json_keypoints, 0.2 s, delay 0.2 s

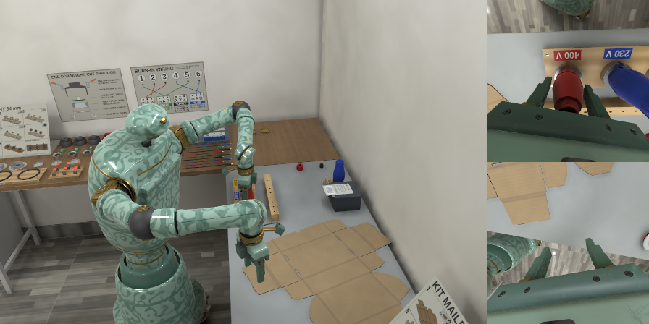R 639 -320 181, 1 0 -100, 73 -68 0, 66. L 449 172 82, 0 0 -100, -13 99 0, 60. Base. Camera 941 -1133 1045, -31 81 -49, 94 32 -6
{"right": {"points": [638.3, -320.3, 301.2, 607.7, -290.3, 181.1, 670.7, -349.1, 181.3]}, "left": {"points": [448.7, 172.3, 201.6, 443.7, 212.1, 81.6, 453.8, 132.5, 81.7]}, "base": [0.0, 0.0, 0.000]}

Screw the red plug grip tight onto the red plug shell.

{"right": {"points": [638.3, -320.3, 301.3, 607.7, -290.2, 181.2, 670.7, -349.0, 181.4]}, "left": {"points": [449.4, 172.2, 202.3, 439.6, 211.0, 82.3, 459.3, 133.2, 82.4]}, "base": [-0.2, 0.0, 0.000]}
